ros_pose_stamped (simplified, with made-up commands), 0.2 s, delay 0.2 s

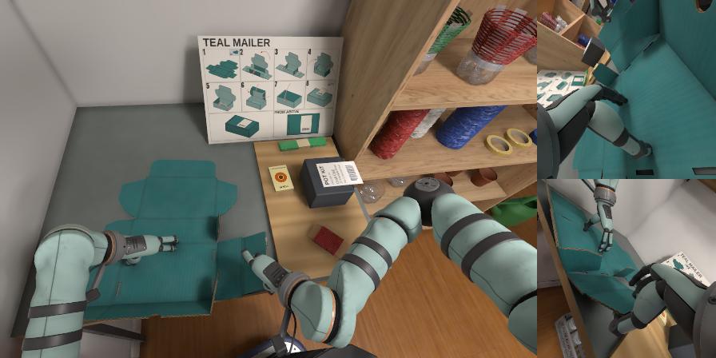R 352 -22 71, 26 7 -96, 93 25 27, 31, tips 13 9 91, 13 69 91, 5 37 62. L 499 169 13, 14 -3 -99, 1 100 -2, 81, tips 14 8 102, 17 -83 106, 4 -89 106. Base. Camera 230 78 654, 47 -32 -82, -43 -90 11
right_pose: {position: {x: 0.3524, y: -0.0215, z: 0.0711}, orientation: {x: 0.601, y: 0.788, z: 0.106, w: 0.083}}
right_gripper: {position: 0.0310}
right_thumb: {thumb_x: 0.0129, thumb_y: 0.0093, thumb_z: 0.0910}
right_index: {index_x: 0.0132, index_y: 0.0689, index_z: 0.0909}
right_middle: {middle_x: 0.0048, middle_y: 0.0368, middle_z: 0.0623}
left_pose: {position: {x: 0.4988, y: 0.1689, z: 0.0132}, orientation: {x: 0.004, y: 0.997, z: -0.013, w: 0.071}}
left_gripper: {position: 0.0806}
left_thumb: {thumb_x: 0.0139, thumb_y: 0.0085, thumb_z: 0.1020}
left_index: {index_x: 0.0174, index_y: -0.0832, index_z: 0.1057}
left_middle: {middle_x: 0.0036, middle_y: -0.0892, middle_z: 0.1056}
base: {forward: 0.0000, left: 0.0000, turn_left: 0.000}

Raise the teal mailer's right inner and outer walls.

right_pose: {position: {x: 0.3746, y: 0.0412, z: 0.1181}, orientation: {x: 0.495, y: 0.863, z: 0.091, w: 0.053}}
right_gripper: {position: 0.0304}
right_thumb: {thumb_x: 0.0127, thumb_y: 0.0098, thumb_z: 0.0908}
right_index: {index_x: 0.0124, index_y: 0.0690, index_z: 0.0906}
left_pose: {position: {x: 0.4981, y: 0.1702, z: 0.0050}, orientation: {x: 0.003, y: 0.998, z: -0.007, w: 0.069}}
left_gripper: {position: 0.0671}
left_thumb: {thumb_x: 0.0170, thumb_y: 0.0066, thumb_z: 0.1022}
left_index: {index_x: 0.0187, index_y: -0.0760, index_z: 0.1070}
left_middle: {middle_x: 0.0030, middle_y: -0.0894, middle_z: 0.1055}
base: {forward: 0.0000, left: -0.0001, turn_left: 0.000}
